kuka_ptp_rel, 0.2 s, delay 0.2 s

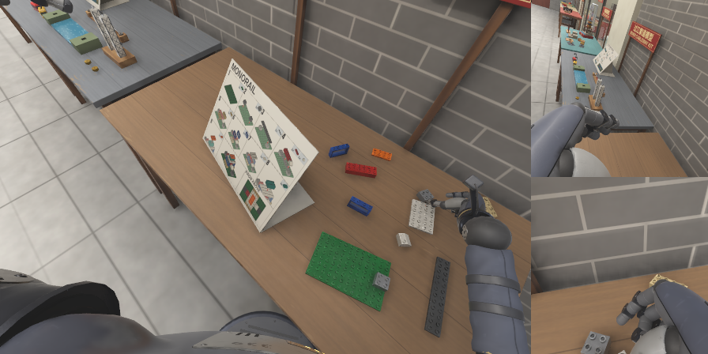R joints 0 22 5 97 4 -49 77, 571 -387 65, 55 33 -77, 51 -86 0, 30, tips 15 16 124, 15 78 125, 6 44 74, -10 40 66, -21 39 60. L joints 13 79 40 139 67 -94 111, 420 368 560, 73 -39 -56, -52 -85 -8, 96, tips 15 12 123, 21 -106 124, 4 -106 125, -13 -107 122, -28 -104 102. Torso joints 781. Base. Head 13 55. Camera 120 15 681, 55 12 -82, 22 -98 0

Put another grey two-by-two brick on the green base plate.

R: PTP_REL {A1 2.67, A2 -1.42, A3 -1.04, A4 -4.74, A5 -1.50, A6 2.37, A7 -0.07}
R: GRIP(6.3)
R: SET_thumb({thumb_x 0.2, thumb_y 6.2, thumb_z -2.1})
R: SET_index({index_x 1.2, index_y -6.6, index_z -2.2})
R: SET_middle({middle_x 0.0, middle_y 0.0, middle_z -0.4})
R: SET_ring({ring_x 0.0, ring_y 0.0, ring_z -0.3})
R: SET_little({little_x 0.0, little_y 0.0, little_z -0.3})
L: PTP_REL {A1 0.08, A2 -0.03, A3 0.15, A4 0.11, A5 0.12, A6 -0.18, A7 0.02}
